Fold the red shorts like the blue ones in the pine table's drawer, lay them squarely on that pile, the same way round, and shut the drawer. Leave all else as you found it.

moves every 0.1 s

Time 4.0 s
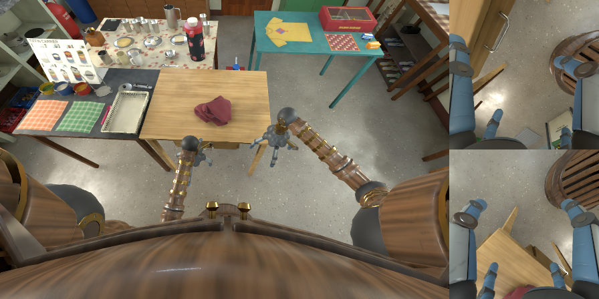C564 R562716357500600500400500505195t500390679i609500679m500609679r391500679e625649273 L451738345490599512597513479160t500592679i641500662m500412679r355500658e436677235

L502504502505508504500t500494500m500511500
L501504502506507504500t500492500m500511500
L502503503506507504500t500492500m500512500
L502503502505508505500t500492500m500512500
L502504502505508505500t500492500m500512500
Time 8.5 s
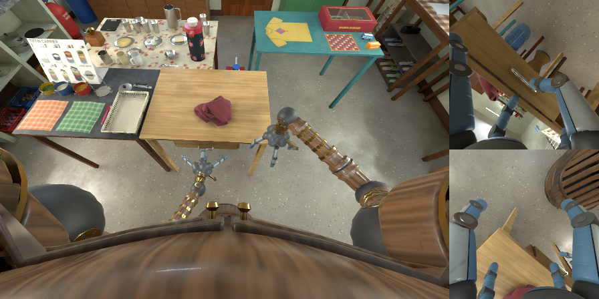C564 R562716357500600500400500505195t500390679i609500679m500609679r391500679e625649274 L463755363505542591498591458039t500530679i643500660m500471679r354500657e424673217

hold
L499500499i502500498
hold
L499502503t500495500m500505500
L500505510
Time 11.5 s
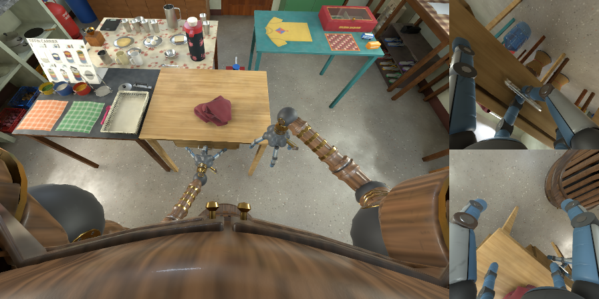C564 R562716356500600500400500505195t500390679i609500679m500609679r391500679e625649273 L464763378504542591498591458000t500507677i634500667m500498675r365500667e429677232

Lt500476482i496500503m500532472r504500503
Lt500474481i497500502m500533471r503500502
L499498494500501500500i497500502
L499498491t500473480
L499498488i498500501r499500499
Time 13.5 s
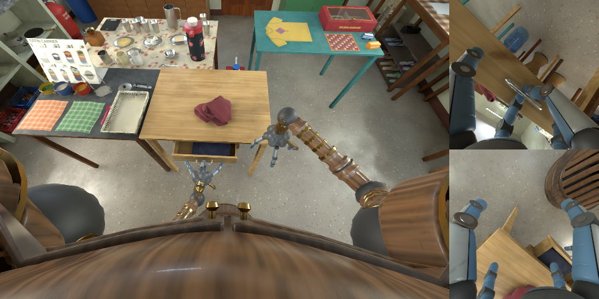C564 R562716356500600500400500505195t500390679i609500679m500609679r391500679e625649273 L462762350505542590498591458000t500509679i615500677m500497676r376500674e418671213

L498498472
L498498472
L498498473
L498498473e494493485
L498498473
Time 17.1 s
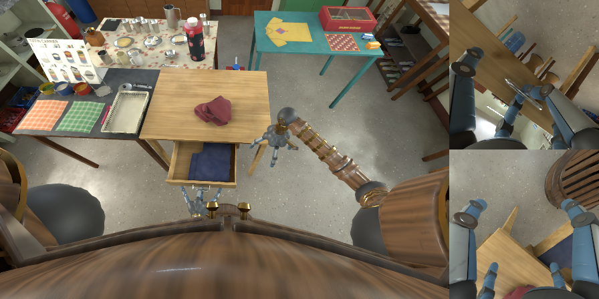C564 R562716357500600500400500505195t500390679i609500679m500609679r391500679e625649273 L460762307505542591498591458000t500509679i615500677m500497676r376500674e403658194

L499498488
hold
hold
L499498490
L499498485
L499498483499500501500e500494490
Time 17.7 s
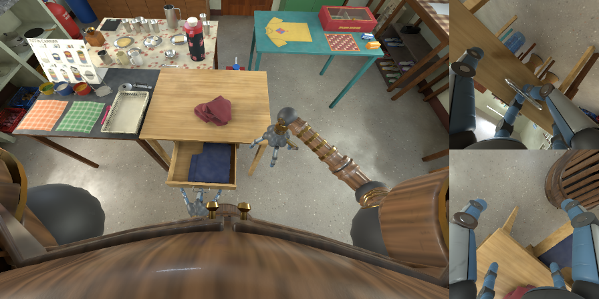C564 R562716357500600500400500505195t500390679i609500679m500609679r391500679e625649273 L460762304505542591498591458000t500509679i615500677m500497676r376500674e402657193

L499498483e500494490
L499498484e498495493
L499498484e497495494
L499498488e498496495
Le499497496
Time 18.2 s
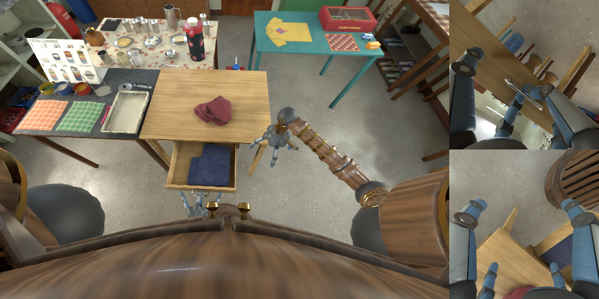C564 R562716357500600500400500505195t500390679i609500679m500609679r391500679e625649274 L459762299505543590497590457000t500509679i615500677m500497676r376500674e402655191

hold
hold
Lt500485490i515500493m500516488r491500494
Lt500501500i521500489m500496502
Lt500506501i517500490m500490503r484500488
Lt500506500i513500491m500490502
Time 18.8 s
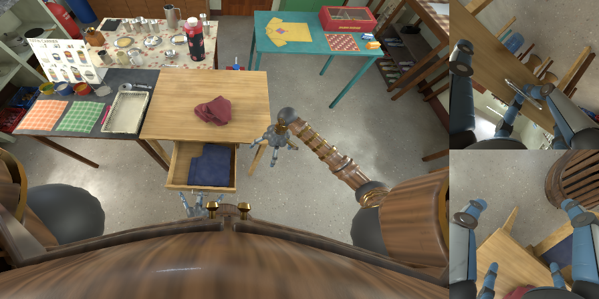C564 R562716357500600500400500505195t500390679i609500679m500609679r391500679e625649274 L459762299505543590497590457000t500512679i633500668m500493678r371500671e402655190

Lt500510500i510500492m500486501r490500492
Lt500515499i509500493m500485500
Lt500512500m500487501r487500489
Lt500506500i503500497
hold
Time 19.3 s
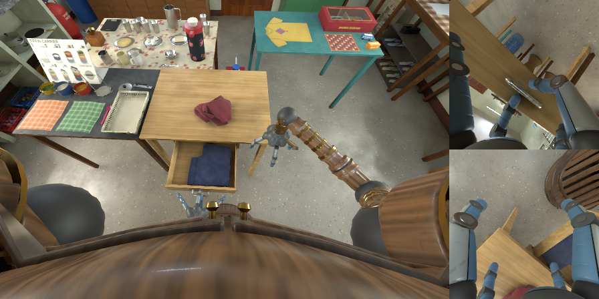C564 R562716357500600500400500505195t500390679i609500679m500609679r391500679e625649274 L459762299505543590497590457033t500528679i645500659m500475679r360500663e402655190

Lt500499500i501500498r494500495
L499499495i503500497r497500497
L498498488i503500497r496500496
L497497483i503500497r497500497
L495495483501500499500r495500496
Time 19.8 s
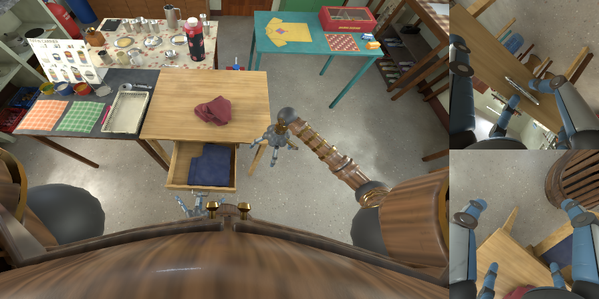C564 R562716357500600500400500505195t500390679i609500679m500609679r391500679e625649274 L459761294505543590497590457033t500527679i640500663m500474679r357500661e400653189

L492494487i503500497
L490493490i503500497r497500498
L488491492498500500500t500506500i503500497m500494500
L484487495495500500500t500511500m500489500e495481480
L480483496492500500500t500512500i505500496m500488500e497476473
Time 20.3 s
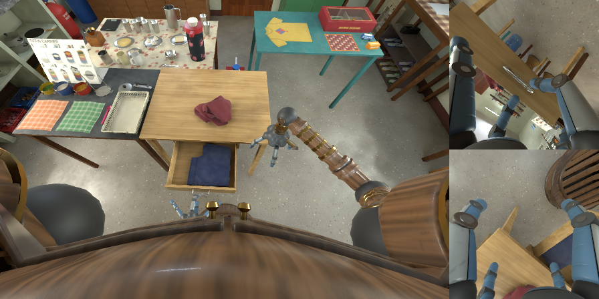C564 R562716357500600500400500505195t500390679i609500679m500609679r391500679e625649274 L453757289505546589498589454043t500532679i637500665m500469679r354500658e395647183

L478479496491500501500m500491500
L478477497491500501500
L481477498491500500500i505500496
L487478501492500500500i505500496e518479474
L494482503493500501500e507488487
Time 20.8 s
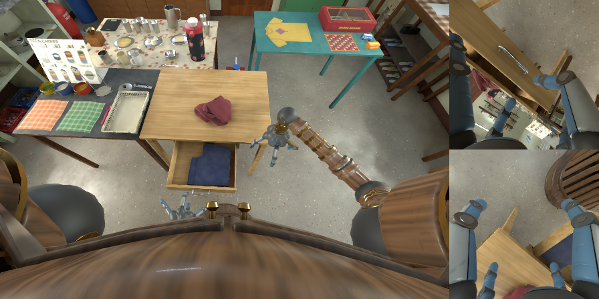C564 R562716357500600500400500505195t500390679i609500679m500609679r391500679e625649274 L443746288505560580497580440060t500540679i643500660m500460679r355500659e400632167

L498486504493500501500e486495502
L498489503493500500500i502500498e469498513
L498487505491499500500e455500524
L498483507488499501500e449502534
L498480510485500501500e452505539
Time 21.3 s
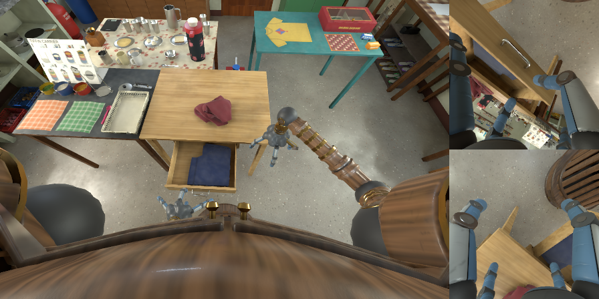C564 R562716357500600500400500505195t500390679i609500679m500609679r391500679e625649274 L442738291504573568496568427060t500540679i644500659m500460679r355500659e382631176

L498480512484500501500e460508540
L498479514484500501500i503500497e469511541
L498479516485500501500e478514540
L498479518485500501500e486519539
L497479519485499501500e494523539
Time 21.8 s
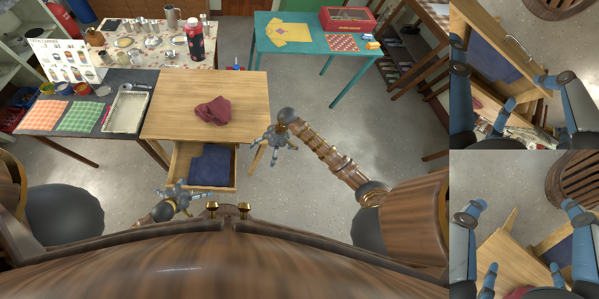C564 R562716357500600500400500505195t500390679i609500679m500609679r391500679e625649274 L441728297503589546495546412060t500540679i644500660m500460679r355500659e367637197

L497478521485499501500
L497479523484500501500
L498479525484499502500
L498479526485499502500
L498479528485499502500e531538547
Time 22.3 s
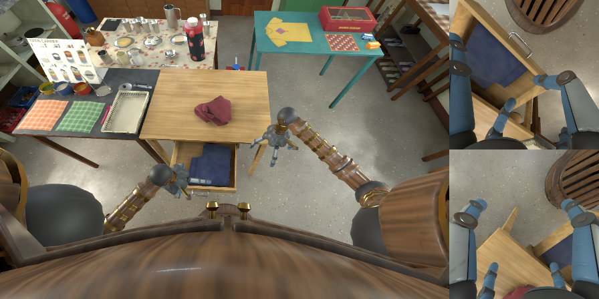C564 R562716357500600500400500505195t500390679i609500679m500609679r391500679e625649274 L440716308502598519494519402060t500540679i644500660m500460679r355500659e373653218

L497480529485499502500e537537551
L498485521488499501500
L499494509
hold
hold
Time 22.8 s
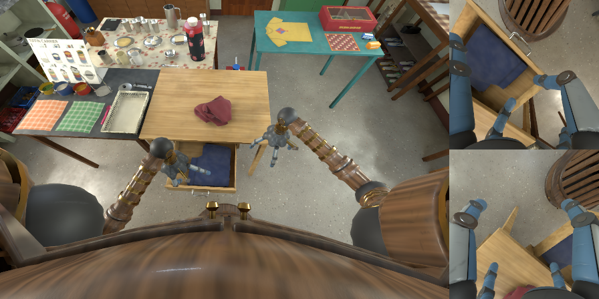C564 R562716356500600500400500505195t500390679i609500679m500609679r391500679e625649273 L439709317501600500494500400060t500540679i644500660m500460679r355500659e384664232

hold
hold
hold
B500496501
B500489504
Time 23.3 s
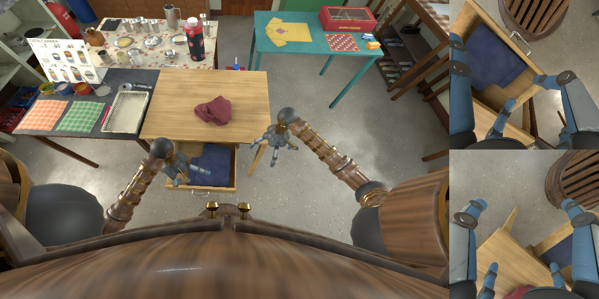C564 R562716357500600500400500505195t500390679i609500679m500609679r391500679e625649274 L439710318501600500494500400060t500540679i644500660m500460679r355500659e385664232

B501482506
B501475508
L503499499500500501500 B501469511
L502499499 B502463513
B502457515
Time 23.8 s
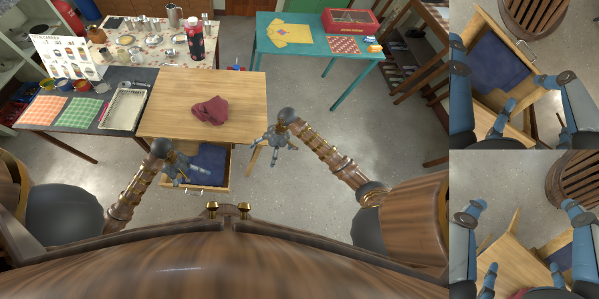C564 R562716357500600500400500505195t500390679i609500679m500609679r391500679e628649274 L440710318500600500494500400060t500540679i644500660m500460679r355500659e387664232

B502452517
B503448518
L501499499 B503444519
B503440521
B503437522
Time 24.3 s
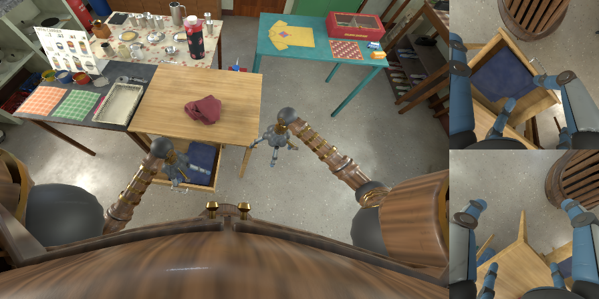C564 R562716357500600500400500505195t500390679i609500679m500609679r391500679e625649274 L439710318500600500494500400060t500540679i644500660m500460679r355500659e385664233

B504435522
B504434523
B504433523
B504433523
B504435523
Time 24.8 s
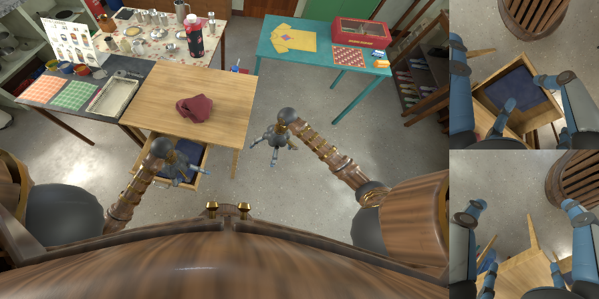C564 R562716357500600500400500505195t500390679i609500679m500609679r391500679e625649274 L439709318500600500494500400060t500540679i644500660m500460679r355500659e384664233

B503437522
B503438521
B503441520
B503445519
B503450518
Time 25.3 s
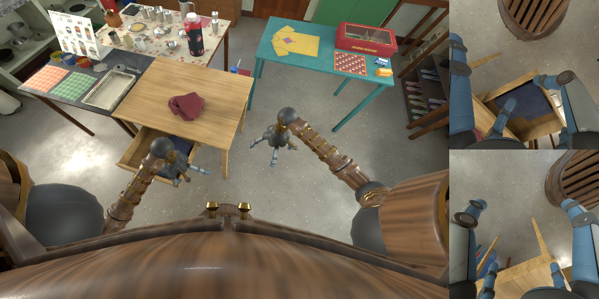C564 R562716357500600500400500505195t500390679i609500679m500609679r391500679e627649275 L439709318500600500494500400060t500540679i644500660m500460679r355500659e387664232

B502455516
B502460514
B501466512
B501472510
B501478507
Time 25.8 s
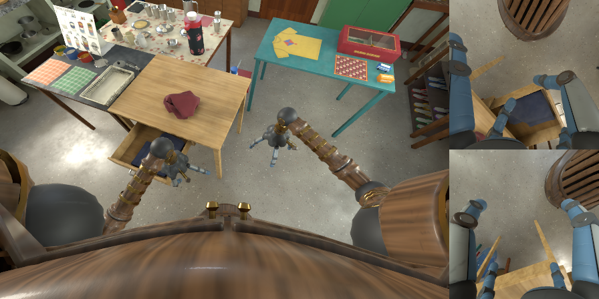C564 R561716357500600500400500505195t500390679i609500679m500609679r391500679e625649274 L438709318500600500494500400060t500540679i644500660m500460679r355500659e385664232

B501485505
B500493503
B501497502
B503496504
B505492508
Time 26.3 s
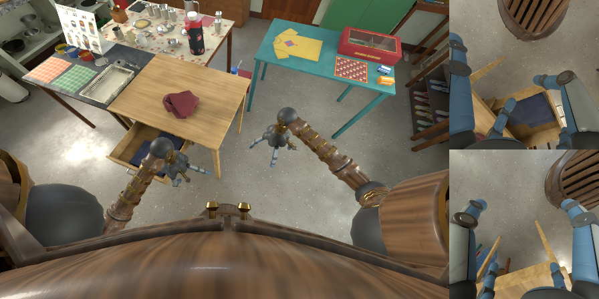C564 R562716357500600500400500505195t500390679i609500679m500609679r391500679e625649274 L439709318500600500494500400060t500540679i644500660m500460679r355500659e385664233

B508487512
B511482516
B514477521
B517473525
B520470529
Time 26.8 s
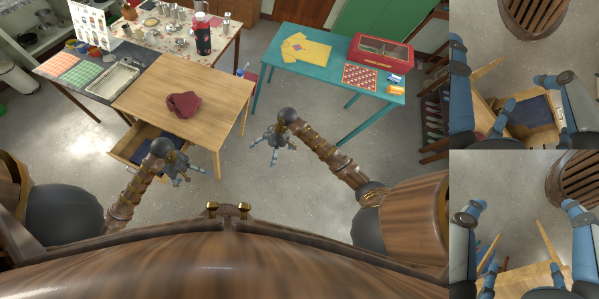C564 R562716357500600500400500505195t500390679i609500679m500609679r391500679e625649274 L439710318500600500494500400060t500540679i644500660m500460679r355500659e385664233

B523467532
B525463536
B527460539
B529457542
B532454545
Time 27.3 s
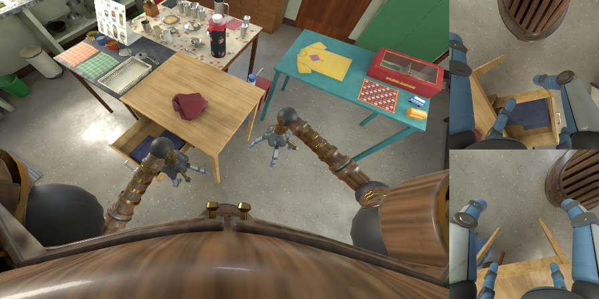C564 R562716357500600500400500505195t500390679i609500679m500609679r391500679e625649274 L439710318500600500494500400060t500540679i644500660m500460679r355500659e385664233

B534451548
B536448550
B537446552
B538445555
B540443556
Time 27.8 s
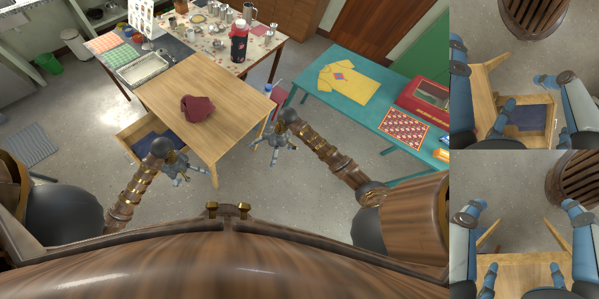C564 R562716357500600500400500505195t500390679i609500679m500609679r391500679e627649279 L439710318500600500494500400060t500540679i644500660m500460679r355500659e388664232

B541442557
B542441558
B542440559
B542439559
B542440559
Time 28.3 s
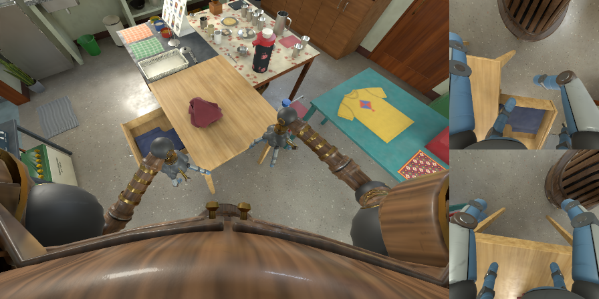C564 R562716357500600500400500505195t500390679i609500679m500609679r391500679e627649279 L439710318500600500494500400060t500540679i644500660m500460679r355500659e388664232

B542440559
B542441558
B541442557
B540443556
B539444555
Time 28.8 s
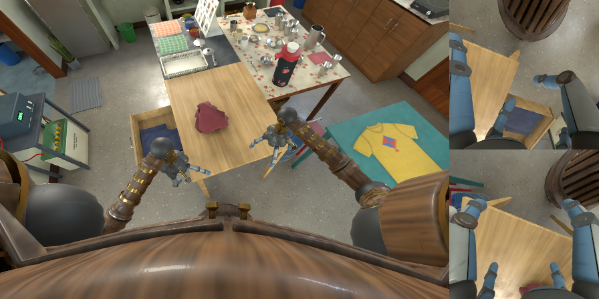C564 R562716357500600500400500505195t500390679i609500679m500609679r391500679e627649278 L439709318500600500494500400060t500540679i644500660m500460679r355500659e387664232

B538446553
B536448551
B534450549
B532453546
B530456543
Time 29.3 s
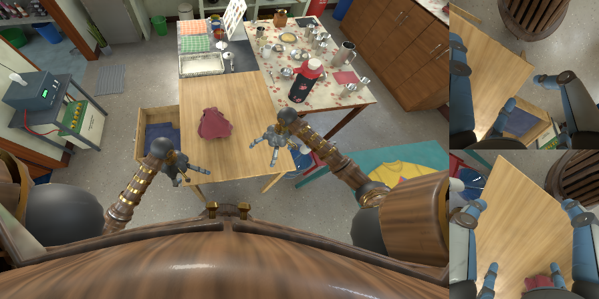C564 R562716357500600500400500505195t500390679i609500679m500609679r391500679e626649277 L439709318500600500494500400060t500540679i644500660m500460679r355500659e386664232

B528459540
B525462537
B523465533
B520469530
B518473526
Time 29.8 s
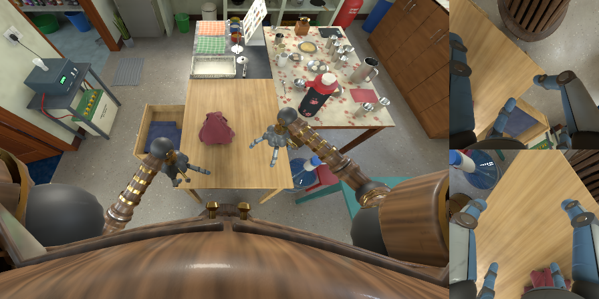C564 R562716356500600500400500505195t500390679i609500679m500609679r391500679e624649273 L439709317500600500494500400060t500540679i644500660m500460679r355500659e384664232

B515477522
B512481518
B509486514
B506491509
B503495505
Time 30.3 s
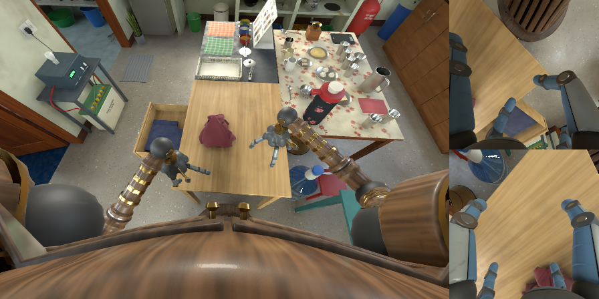C564 R562716356500600500400500505195t500390679i609500679m500609679r391500679e624649274 L439709317500600500494500400060t500540679i644500660m500460679r355500659e384664232

hold
hold
hold
hold
hold
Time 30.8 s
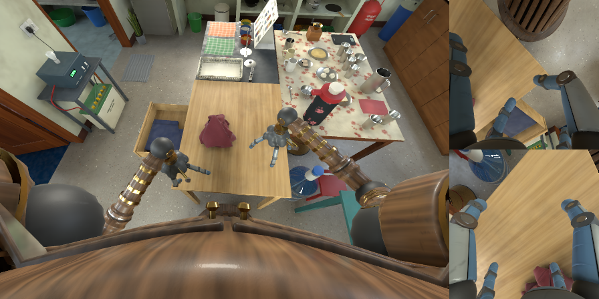C564 R562716357500600500400500505195t500390679i609500679m500609679r391500679e625649274 L439709318500600500494500400060t500540679i644500660m500460679r355500659e385664233

hold
B507499499
B519497496
B531495493
B538493492
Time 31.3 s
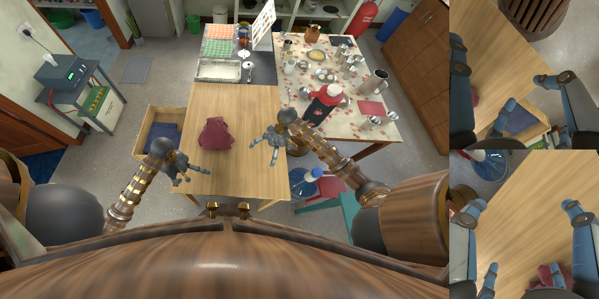C564 R562715358500600500400500505195t500390679i609500679m500609679r391500679e625649276 L439709319500600500494501400060t500540679i644500660m500460679r355500659e385665235

B539493492
B532494493
B520496496
hold
hold
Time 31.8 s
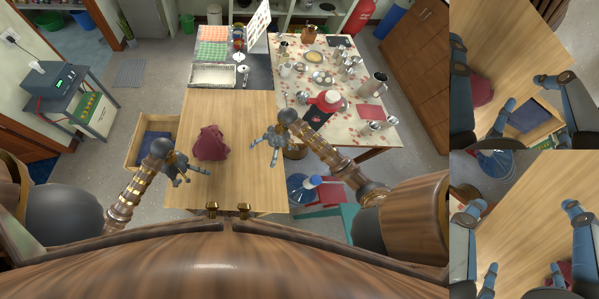C564 R562716355499600499400500505195t500390679i609500679m500609679r391500679e624649270 L439709315500600499494499400060t500540679i644500660m500460679r355500659e383664229

hold
hold
hold
hold
hold
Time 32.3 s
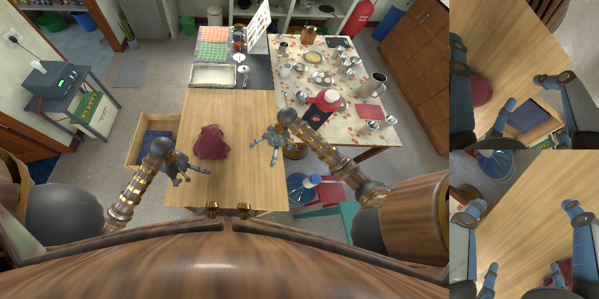C564 R562716357500600500400500505195t500390679i609500679m500609679r391500679e625649274 L439710318500600500494500400060t500540679i644500660m500460679r355500659e385665233

hold
hold
hold
R493499502t500504500i496500500m500496500r504500500
R487500505t500509500i491500500m500491500r509500500
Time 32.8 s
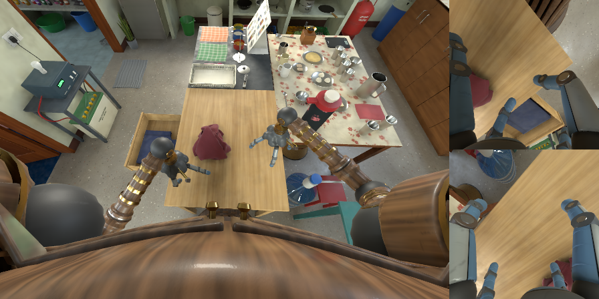C564 R561716357500600500400500505195t500391679i608500679m500608679r392500679e624649275 L439709318500600500494500400060t500540679i644500660m500460679r355500659e384664233

R485500505t500511500i489500500m500489500r511500500
R486499504t500510500i489500500m500489500r511500500
R486499504t500507500i489500500m500489500r511500500
R486499504t500505500i489500500m500489500r511500500
R485498504t500505500i489500500m500489500r511500500
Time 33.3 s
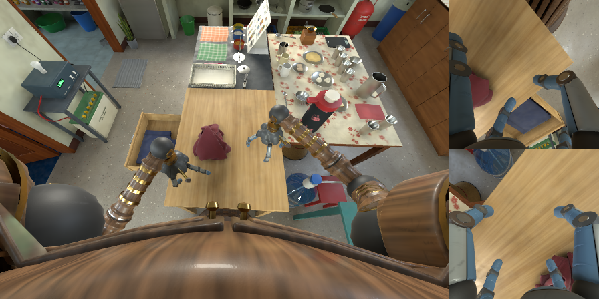C564 R554716360500600500400500505167t500406679i592500679m500592679r408500679e620650280 L439709317500600500494500400060t500540679i644500660m500460679r355500659e384664232

R485499504t500506500i489500500m500489500r511500500
R485499504t500508500i489500500m500489500r511500500
R486499505t500508500i489500500m500489500r511500500
R486499505t500509500i489500500m500489500r511500500
R485499504t500509500i489500500m500489500r511500500
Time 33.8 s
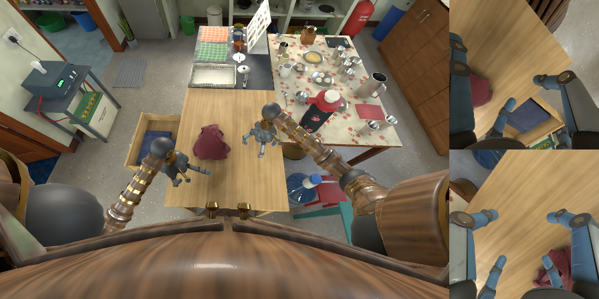C564 R545715363500600500400500505136t500418679i574500679m500574679r426500679e615651286 L439710317500600500494500400060t500540679i644500660m500460679r355500659e384664232

R486499504t500509500i488500500m500488500r512500500
R486499504t500509500i488500500m500488500r512500500
R486499504t500509500i488500500m500488500r512500500
R486499504t500511500i487500500m500487500r513500500
R486499504t500512500i494500500m500494500r506500500
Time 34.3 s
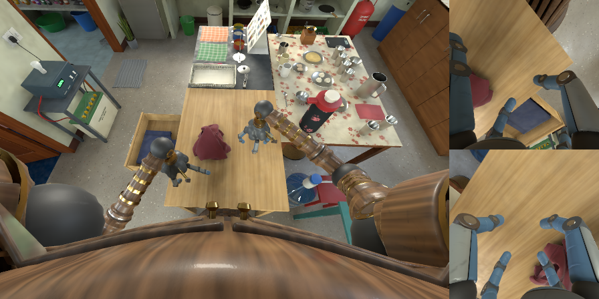C564 R537715366500600500400500505103t500433679i556500679m500556679r444500679e610652291 L439709317500600500494500400060t500540679i644500660m500460679r355500659e385664232

R486499504t500512500i494500500m500494500r506500500
R486499505t500513500
R486499505t500504499i492500498m500492498r508500498
R486499504t500512496i480500493m500480493r520500493
R486499504t500503499i498500499m500498499r502500499
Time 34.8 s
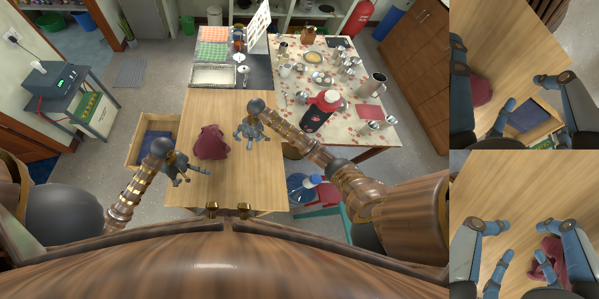C564 R530715369500600500400500505075t500449678i544500677m500543677r456500677e604652297 L439710317500600500494500400060t500540679i644500660m500460679r355500659e385664232

R486499504t500501501i506500502m500506502r494500502
R486499504
R486498504t500499501
R486499504
R486499504
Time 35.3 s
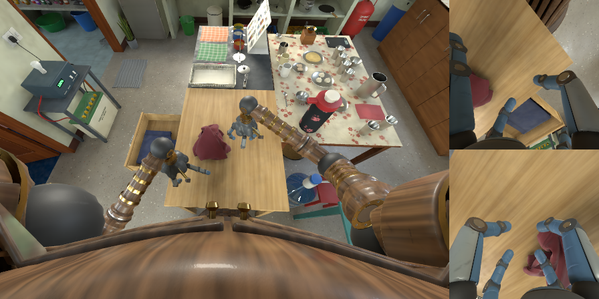C564 R522715372500600500400500505079t500450679i549500679m500549679r451500679e599651302 L439710317500600500494500400060t500540679i644500660m500460679r355500659e385664232

R488499504
R493499502
R497499500
hold
hold
hold
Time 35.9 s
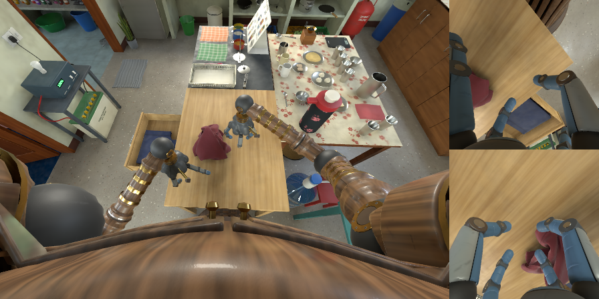C564 R518715373500600500400500505079t500450679i549500679m500549679r451500679e596651305 L439709317500600500494500400060t500540679i644500660m500460679r355500659e385664232

hold
R501499499
hold
hold
R501499499
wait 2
R494505495t500506500i494500500m500494500r506500500
R487511491t500511500i489500500m500489500r511500500
R484514489t500512500i488500500m500488500r512500500
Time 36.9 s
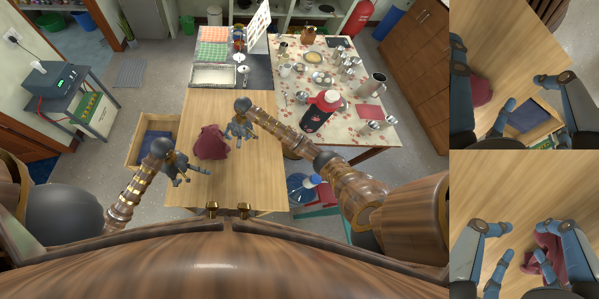C564 R515717372500600500400500505069t500456679i544500679m500544679r456500679e595652304 L439709317500600500494500400060t500540679i644500660m500460679r355500659e385664232

R485514490t500505500i496500500m500496500r504500500
R486514492t500508497i488500496m500488496r512500496
R489514494t500502500i498500500m500497500r502500500
R491514494501500500500t500504499i493500498m500493498r507500498
R492514495t500514494i481500491m500481491r519500491e494501501
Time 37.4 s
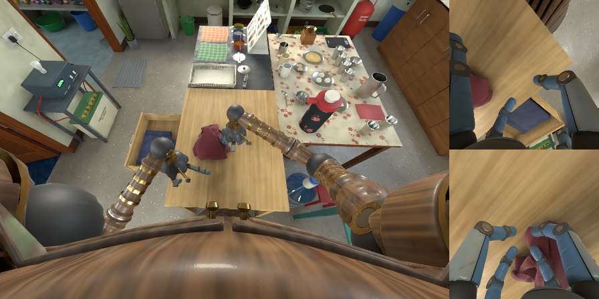C564 R508725368500600500400500505049t500465678i534500678m500533678r466500678e590655303 L439710317500600500494500400060t500540679i644500660m500460679r355500659e385664232

R493514497t500499501i501500501m500501501r499500501
R495515498500500500500t500506497i490500496m500490496r510500496
R496516498t500493504i510500506m500511506r490500506
R496515499m500509504
R497514498t500495503i509500504m500513506r491500504
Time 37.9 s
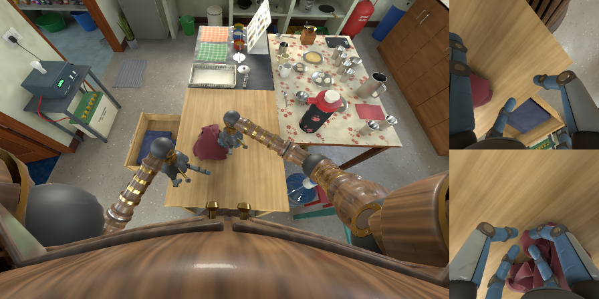C564 R505733367501600500400501505038t500469677i528500677m500527676r472500677e586656303 L439710317500600500494500400060t500540679i644500660m500460679r355500659e385664232

R498512498m500509503
R498510499m500506502
R499508499
R499506499
R500505499m500503501
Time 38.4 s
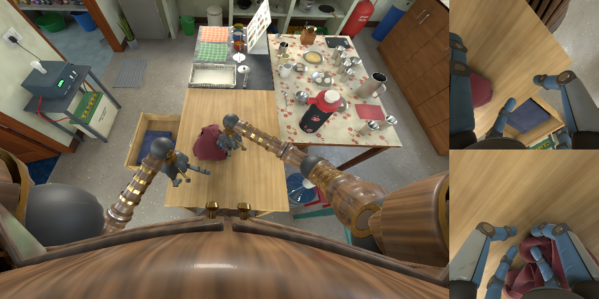C564 R504739367500600500400500505049t500466679i534500679m500535679r466500679e585657302 L439710317500600500494500400060t500540679i644500660m500460679r355500659e385664232

R500505499
Rm500504502
hold
hold
Rm500505503
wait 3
Rm499506504
hold
hold
Rm499507503
Rt500502500i498500500m500503502r502500500
